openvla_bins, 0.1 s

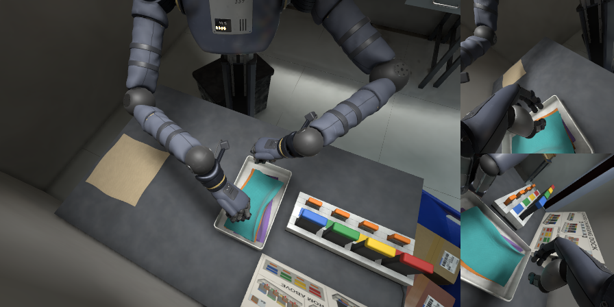R 13 176 742, -6 67 74, 89 37 -26, 20, tips 15 29 124, 24 64 125, 6 65 125, -10 40 65, -22 39 60. L 120 14 820, 6 48 87, 89 37 -27, 18, tips 15 -30 124, 24 -63 125, 6 -63 125, -10 -40 66, -21 -39 59. Base. Camera 891, -6 -48 -88

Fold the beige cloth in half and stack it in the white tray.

128 128 128 128 128 128 54 128 128 128 128 128 128 128 128 128 128 128 128 128 128 128 128 128 128 128 128 128 48 128 128 128 128 128 128 128 128 128 128 128 128 128 128 128 128 128 125
